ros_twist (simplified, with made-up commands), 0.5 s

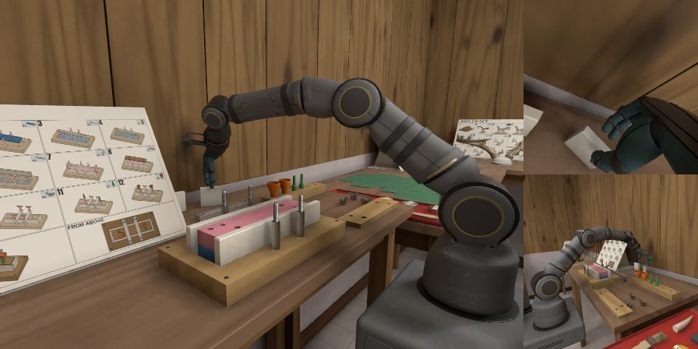R 648 92 64, 0 0 -100, 86 -52 0, 25, tips 13 20 104, 20 58 105, 5 58 105. Base. Camera -6 598 238, 66 -73 -18, -74 -67 -1

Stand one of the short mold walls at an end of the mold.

twist: {linear: {x: -0.001, y: 0.000, z: -0.007}, angular: {x: 0.00, y: 0.00, z: 0.00}}
gripper: {position: 0.022}
thumb: {thumb_x: 0.002, thumb_y: 0.007, thumb_z: 0.000}
index: {index_x: 0.000, index_y: -0.005, index_z: 0.000}
middle: {middle_x: 0.000, middle_y: -0.005, middle_z: 0.000}
cmd_vel: {linear: {x: 0.000, y: 0.000}, angular: {z: 0.000}}
